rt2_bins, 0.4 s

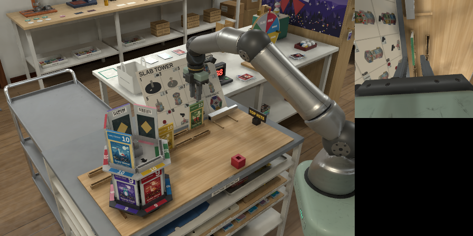R 520 -398 1042, 0 0 -100, -73 68 0, 30. Base. Camera 389 890 1741, 14 -84 -53, -99 -15 -2

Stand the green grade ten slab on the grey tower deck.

0 127 125 121 128 127 124 186 128 128 128
